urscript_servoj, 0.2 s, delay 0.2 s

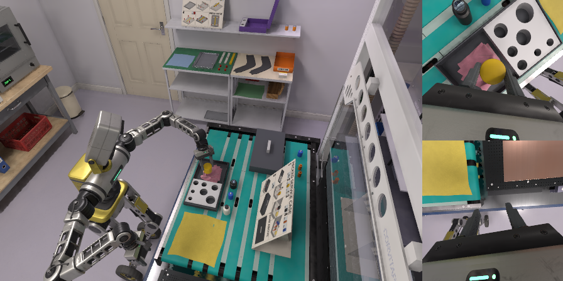R joints 99 74 -76 118 -88 98 34, 406 -319 182, 26 0 -97, 17 -99 5, 56. L joints 86 65 -80 95 -83 74 -20, 506 291 100, 26 -31 -91, -77 -64 0, 51. Torso joints 412. Base. Camera 848 -677 1370, -21 67 -71, 96 27 -4
servoj([1.7239, 1.2853, -1.3205, 2.0520, -1.5321, 1.7130, 0.5928]) # right
rq_move(126) # right
servoj([1.5006, 1.1308, -1.3999, 1.6636, -1.4484, 1.2861, -0.3568]) # left
rq_move(137) # left
set_torso([0.412])
set_base([0.000, 0.000, 0.0000])

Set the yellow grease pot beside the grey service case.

servoj([1.4720, 1.2127, -1.3529, 1.4105, -1.3646, 1.3627, -0.6935]) # left
rq_move(147) # left
set_base([0.000, 0.000, 0.0002])
